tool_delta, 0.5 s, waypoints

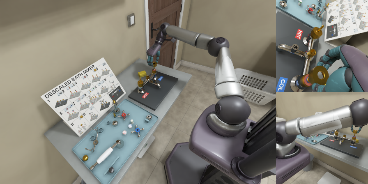R 74 527 816, 0 100 0, -78 0 -63, 33, tips 15 22 124, 24 71 125, 7 71 125, -10 42 56, -22 42 51. Base. Camera 1504, -6 71 71, 100 9 0

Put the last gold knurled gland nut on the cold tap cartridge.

R500500536500500500485t503527491i498486497m499486495r500500500l501500500 B500500500
